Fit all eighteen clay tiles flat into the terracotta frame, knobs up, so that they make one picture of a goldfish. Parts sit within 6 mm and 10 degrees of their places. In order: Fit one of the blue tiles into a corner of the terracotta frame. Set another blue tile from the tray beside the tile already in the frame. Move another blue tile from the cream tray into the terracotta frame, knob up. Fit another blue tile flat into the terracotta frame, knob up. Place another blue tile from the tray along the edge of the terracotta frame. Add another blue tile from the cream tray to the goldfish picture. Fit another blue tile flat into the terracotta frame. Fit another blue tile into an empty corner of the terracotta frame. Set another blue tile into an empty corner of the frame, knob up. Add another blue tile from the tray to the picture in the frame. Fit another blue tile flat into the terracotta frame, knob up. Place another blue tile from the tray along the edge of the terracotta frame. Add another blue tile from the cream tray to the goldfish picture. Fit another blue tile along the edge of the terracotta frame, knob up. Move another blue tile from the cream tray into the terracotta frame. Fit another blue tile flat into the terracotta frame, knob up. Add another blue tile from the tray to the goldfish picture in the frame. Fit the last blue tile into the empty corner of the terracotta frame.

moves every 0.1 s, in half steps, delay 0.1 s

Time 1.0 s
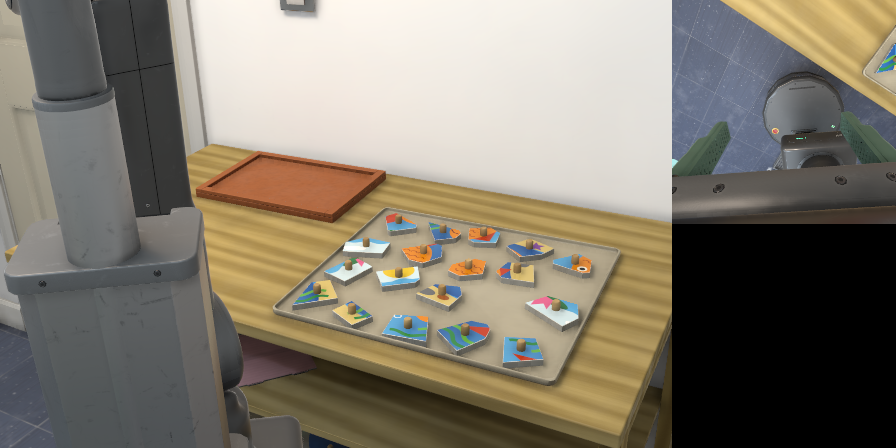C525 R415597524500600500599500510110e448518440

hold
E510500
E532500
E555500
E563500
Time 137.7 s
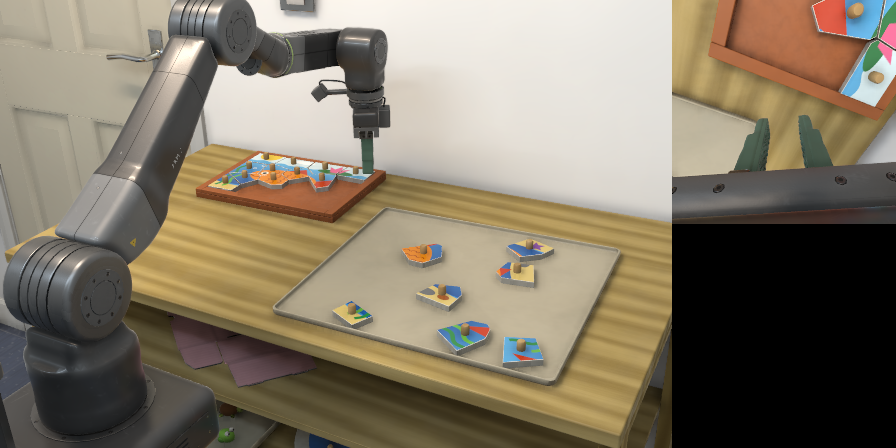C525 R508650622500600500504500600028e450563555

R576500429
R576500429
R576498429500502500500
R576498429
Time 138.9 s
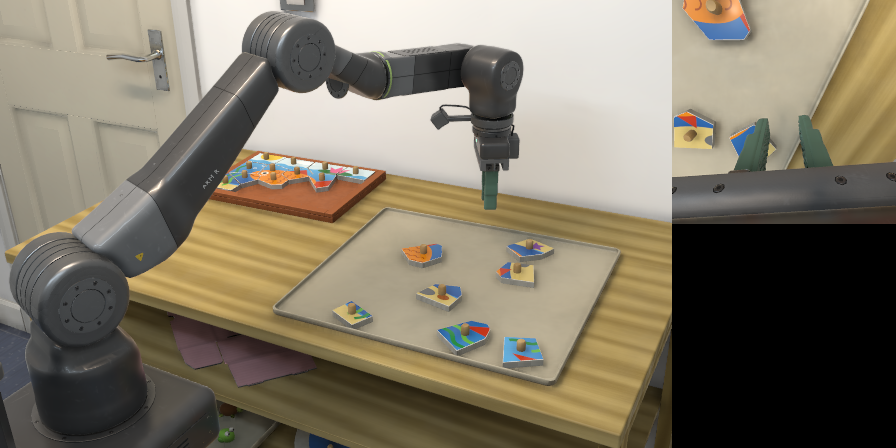C525 R559650576499600500505500600028e479569535

R551524451
R539538465
R521538479
R508526491502500499500
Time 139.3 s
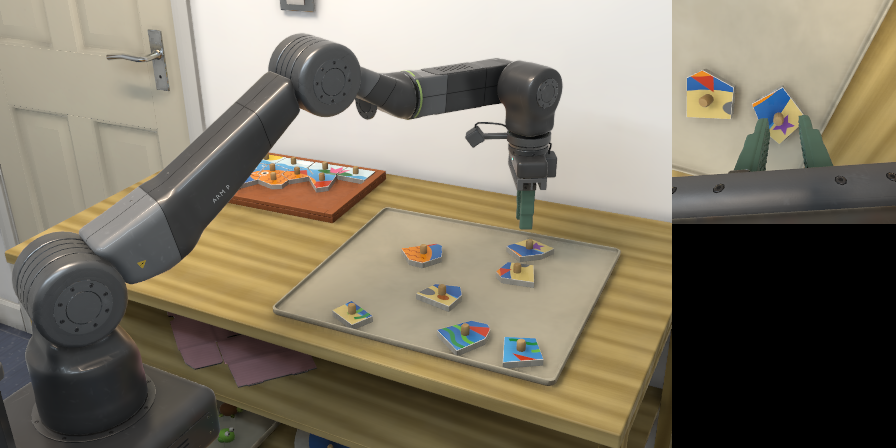C525 R571655566500600500506500600028e487576531

R500510497
hold
hold
hold
R497498500
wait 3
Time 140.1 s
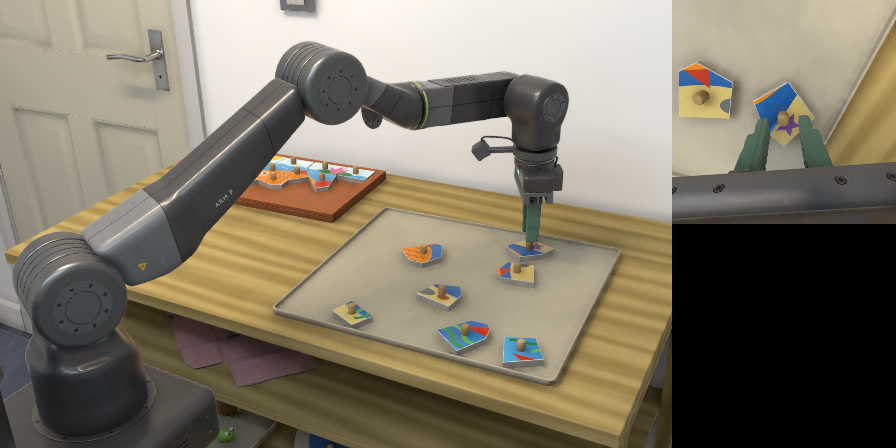C525 R572659564500600500506500600028e488578530

R497508500
R496520498
R496522498
R497516500
R497508500
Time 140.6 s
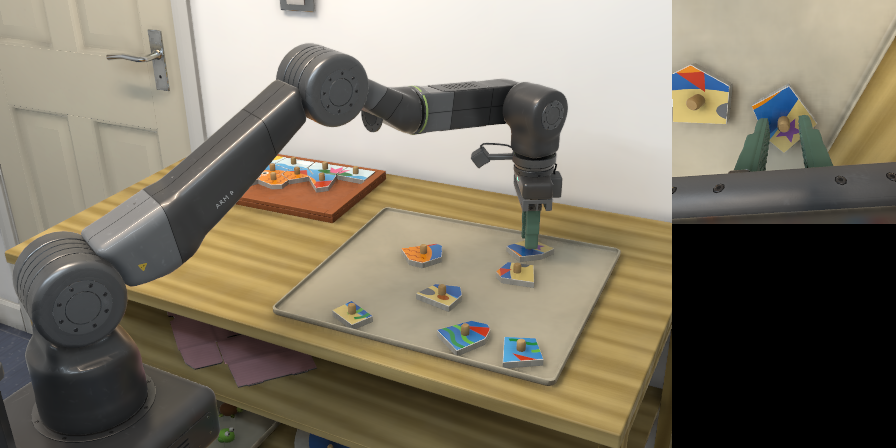C525 R572663564500600500506500600028e489579531

hold
hold
R497498500500500500479
hold
hold
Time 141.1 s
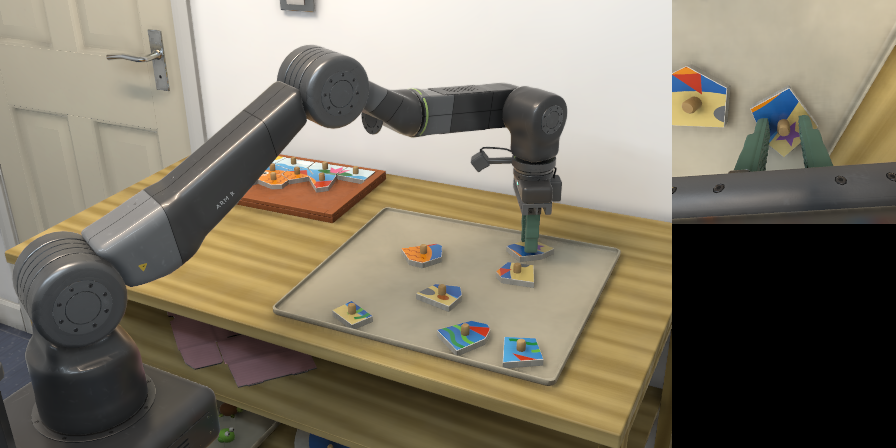C525 R572664564500600500506500600028e489579531

hold
hold
hold
R499498498500500500496
hold
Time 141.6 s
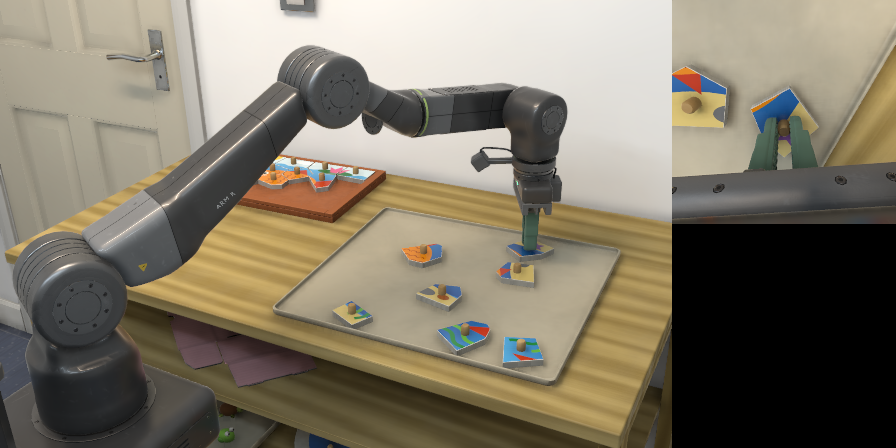C525 R572664564500600500506500600011e489580531

hold
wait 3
R497478500
R496458501500502500500
R486442505500510500500
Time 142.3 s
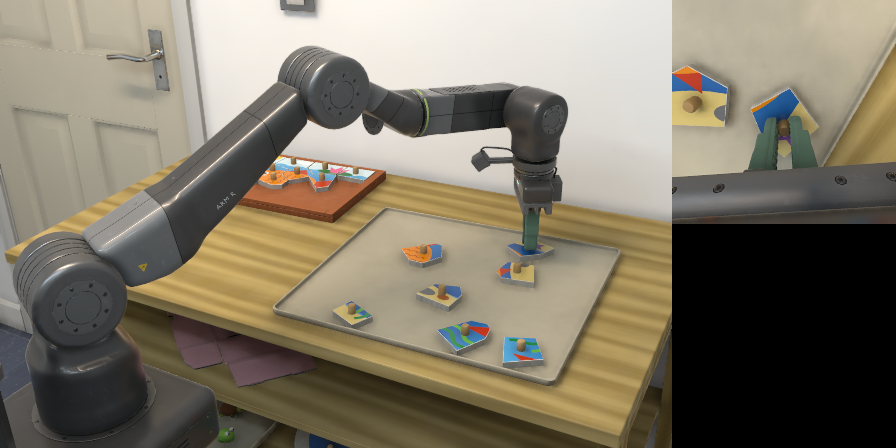C525 R572663564500600500506500600011e489579531

R476438511500520500500
R460450521500530500500
R448468530500536500500
R438486538500538500500
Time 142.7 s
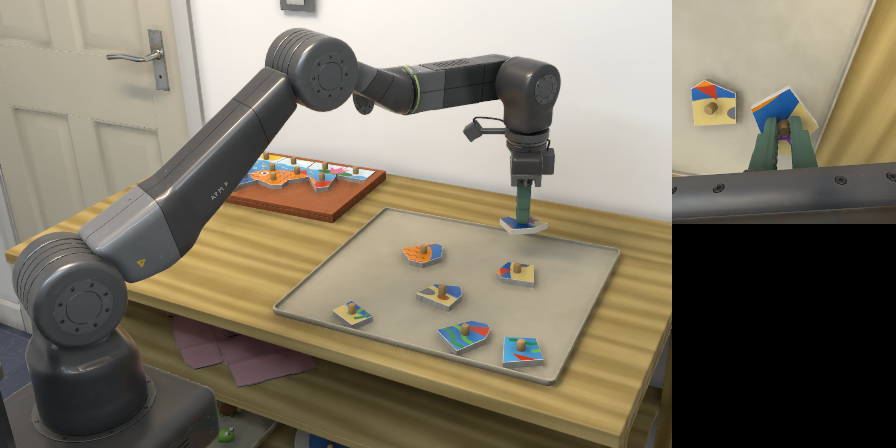C525 R567651567500600500520500598011e484572530

R434494538500538500500
R431498538500538500500
R431496538500540500500
R432496540500540500500
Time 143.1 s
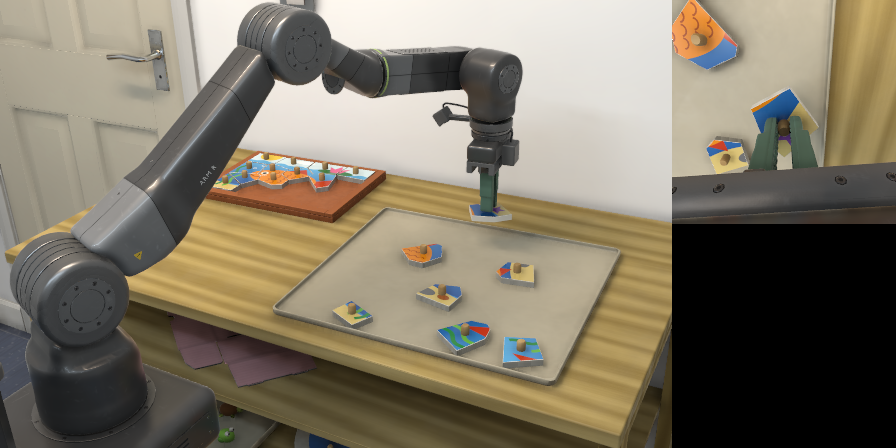C525 R554650575500600500547500588011e475563533

R432498540500538500500
R432498540500538500500
R431498538501540502500
R432496540501540502500
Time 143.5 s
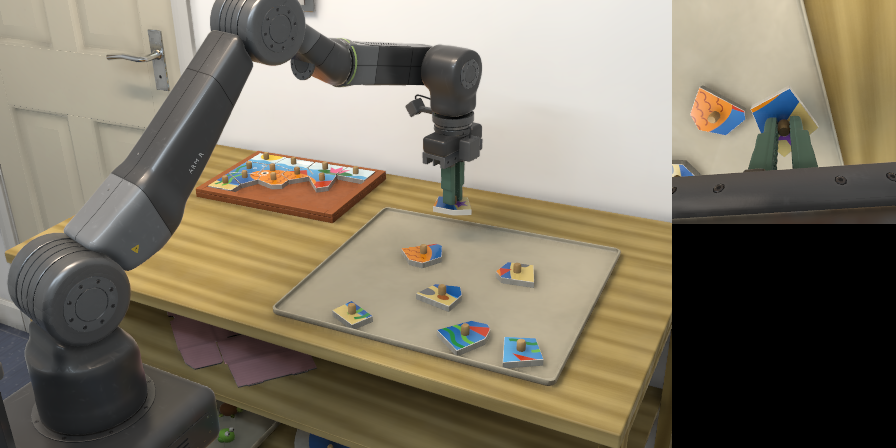C525 R540650584500600500570500571011e467558536

R432498537500538500500
R434498538500538500500
R432498540500540500500
R432498540500540500500
